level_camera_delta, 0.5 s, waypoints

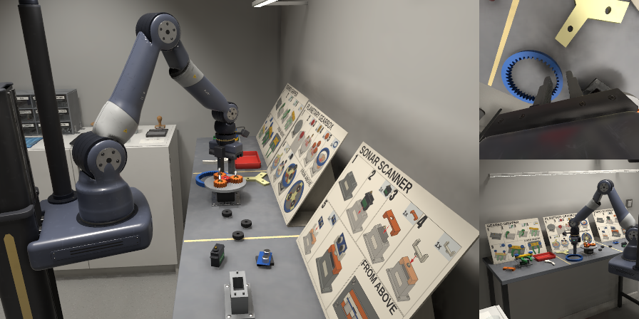R -52 494 1233, 0 100 -1, 82 0 -57, 30. Base. Camera 529, 0 33 94, 100 1 0

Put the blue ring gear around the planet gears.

R499518500500500500491 B500500500
